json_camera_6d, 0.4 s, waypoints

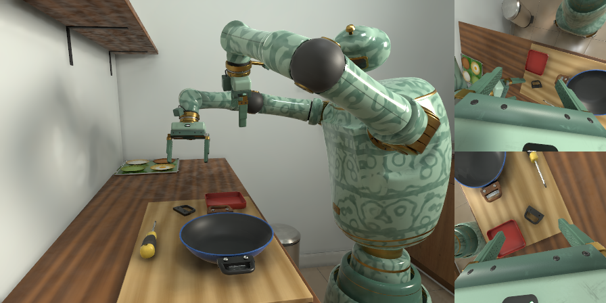R -130 24 976, -1 97 -24, -100 1 7, 110. L 33 -116 875, 2 80 60, 16 59 -79, 110. Base. Camera 384, -1 -98 -19
{"right": {"position": [-0.130, 0.024, 0.976], "rotation": [-0.065, -0.237, -0.969, -0.998, 0.005, 0.066], "gripper": 0.110}, "left": {"position": [0.033, -0.116, 0.875], "rotation": [0.987, -0.111, 0.114, 0.158, 0.593, -0.790], "gripper": 0.110}, "base": [0.000, 0.000, 0.000]}

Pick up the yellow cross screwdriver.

{"right": {"position": [-0.131, 0.025, 0.975], "rotation": [-0.065, -0.236, -0.970, -0.998, 0.006, 0.066], "gripper": 0.110}, "left": {"position": [0.032, -0.115, 0.874], "rotation": [0.987, -0.112, 0.114, 0.159, 0.593, -0.789], "gripper": 0.110}, "base": [0.031, 0.045, 0.101]}
